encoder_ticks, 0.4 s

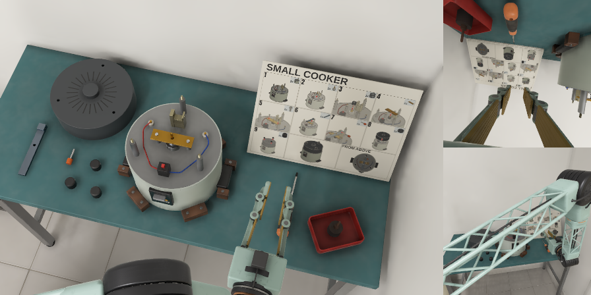R joints 69 64 104 112 81 10, 638 -704 944, 100 -3 -7, 3 100 -1, 38. Torso joints 146. Base. Camera 167 -679 2141, 43 10 -90, 24 -97 0
2829,2775,3233,3322,2972,2165,38,146,0,0,2048

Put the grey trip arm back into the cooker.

2809,2687,3311,3263,2957,2172,38,146,0,0,2048
